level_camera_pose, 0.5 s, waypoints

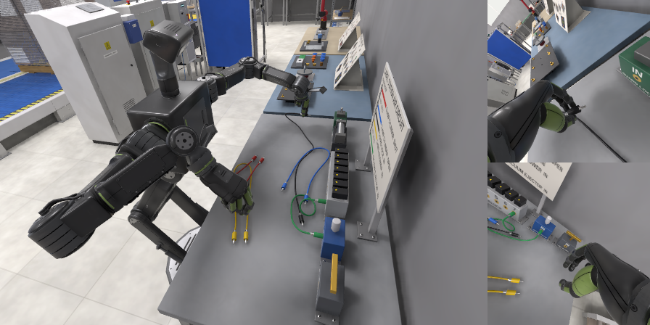R -59 503 463, 0 100 0, 93 0 -37, 24, tips 16 27 124, 24 66 125, 6 66 125, -10 40 66, -21 39 59. L 269 662 1246, 0 100 0, -30 -1 -95, 10, tips 15 -34 124, 24 -58 126, 6 -59 125, -10 -43 56, -22 -42 51. Base. Camera 749, -5 61 79, 100 8 0
R485626366500600500593500463024t500500500i500500500m500500500r500500500l500500500 L567665561500600500470499405010t500500500i500500500m500500500r500500500l500500500 B500500500

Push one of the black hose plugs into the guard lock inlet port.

Ri500499500m501501500 L581670557500600500470499405000t503485495i498510496m500506497
